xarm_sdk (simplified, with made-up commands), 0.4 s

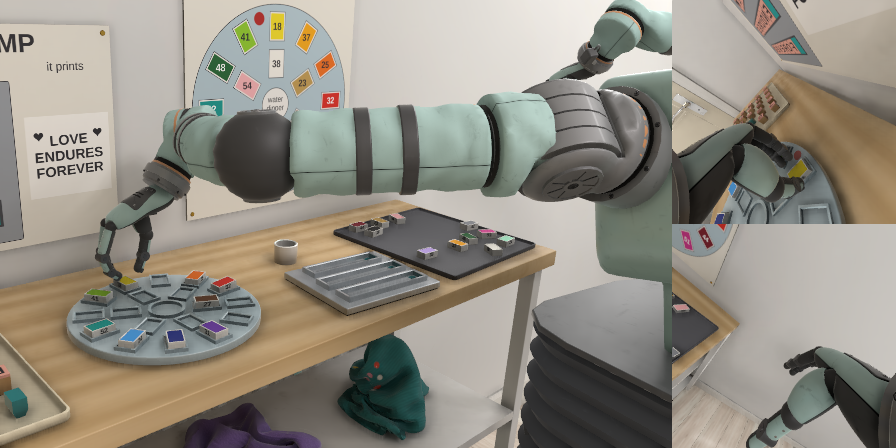R 506 -268 1010, 0 0 -100, 100 0 0, 81, tips 13 -10 103, 18 89 104, 3 90 105. L 516 561 842, -1 4 -100, 25 -97 -4, 24, tips 13 -21 105, 17 -57 105, 4 -58 105. Base. Camera -345 805 1199, 79 -53 -31, -55 -84 5
right.set_servo_cartesian([506.0, -267.6, 1009.5, -179.9, -0.1, 90.0])
right.set_gripper_position(850)
right.move_thumb(12.6, -10.3, 103.3)
right.move_index(17.8, 89.0, 104.3)
right.move_middle(3.4, 89.6, 105.3)
left.set_servo_cartesian([515.7, 561.1, 842.2, -177.7, -0.2, 14.5])
left.set_gripper_position(252)
left.move_thumb(12.8, -21.1, 104.6)
left.move_index(17.4, -57.2, 105.4)
left.move_middle(3.5, -58.0, 105.0)
base.move(0.0, 0.0, 0.0)

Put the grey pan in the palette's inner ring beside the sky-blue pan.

right.set_servo_cartesian([505.9, -268.0, 1009.4, -179.9, -0.2, 90.0])
left.set_servo_cartesian([516.2, 527.3, 855.4, -177.8, 0.0, 9.3])
left.set_gripper_position(261)
left.move_thumb(12.8, -20.5, 104.6)
left.move_index(17.4, -57.8, 105.4)
left.move_middle(3.5, -57.8, 105.0)
base.move(0.1, 0.0, 0.0)
